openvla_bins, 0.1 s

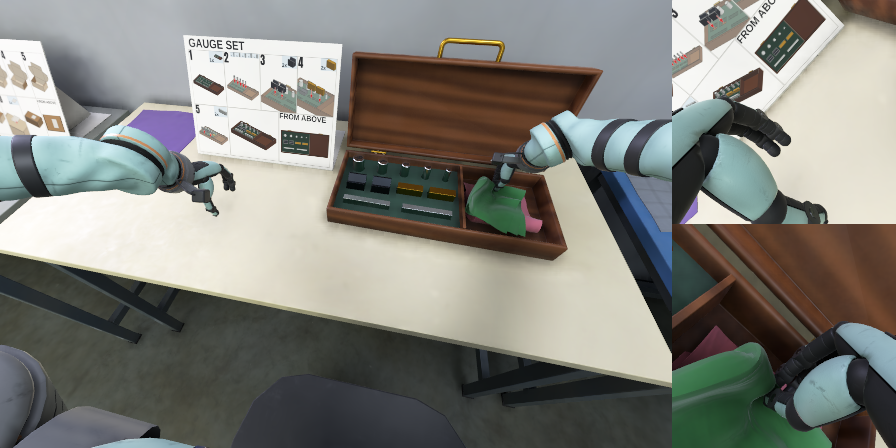R 392 -90 647, -2 70 71, 28 -68 67, 0, tips 13 36 102, 16 49 105, 2 46 104. L -234 -53 548, 3 59 80, -20 79 -58, 56, tips 13 -5 104, 18 -74 105, 3 -74 105. Base. Head 11 46. Camera 515, -3 -60 -80

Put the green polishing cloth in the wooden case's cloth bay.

128 128 128 128 128 128 0 126 114 134 128 140 132 127 137 130 128 128 128 128 128 128 179 128 128 128 128 128 128 128 128 128 128 128 128 128 128
